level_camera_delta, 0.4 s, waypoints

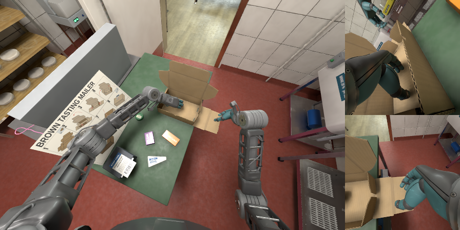R 261 600 252, -53 84 8, 70 38 61, 40, tips 15 19 124, 21 74 125, 4 74 125, -13 75 121. L 10 690 377, 13 93 34, -97 5 25, 61, tips 11 -8 124, 21 -85 125, 4 -84 125, -13 -85 121. Base. Head 5 66. Camera 1568, 0 91 41, 100 0 0

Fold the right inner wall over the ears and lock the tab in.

R526520475487563526501t500500500i501500500m500500500r500500500 L497516497499500500497t511497501i501500500m500500500r500500500 B500500500
